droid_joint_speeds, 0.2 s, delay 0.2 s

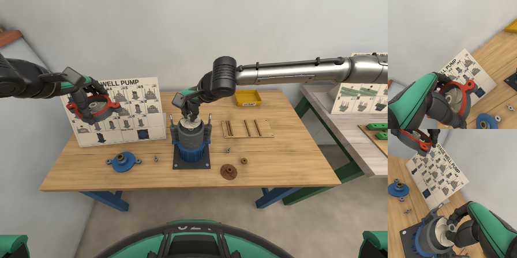R joints 99 36 -104 115 61 -53 55, 445 14 257, -1 1 -100, 81 59 0, 12, tips 15 34 124, 24 59 125, 6 63 125, -10 43 56, -22 42 51. L joints 95 91 -90 135 61 -63 51, 424 292 319, 8 0 -100, -100 0 -8, 94, tips 15 4 125, 21 -105 124, 4 -105 126, -12 -103 122, -28 -101 104. Torso joints 331. Base. Head 0 49. Camera 98 0 621, 62 0 -78, 0 -100 0

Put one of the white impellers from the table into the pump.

[-0.04, -0.01, -0.02, -0.01, -0.06, 0.02, 0.03, 1.00, 0.000, 0.000, 0.000, 0.000, 0.000, 0.000, 0.000, 0.000, 0.000, 0.000, 0.000, 0.000, 0.000, 0.000, 0.000, 0.00, 0.00, 0.00, 0.00, 0.00, 0.00, 0.00, 0.18, 0.000, 0.000, 0.000, 0.000, 0.000, 0.000, 0.000, 0.000, 0.000, 0.000, 0.000, 0.000, 0.000, 0.000, 0.000, 0.000, 0.000, 0.000, 0.00, 0.00, 0.00]
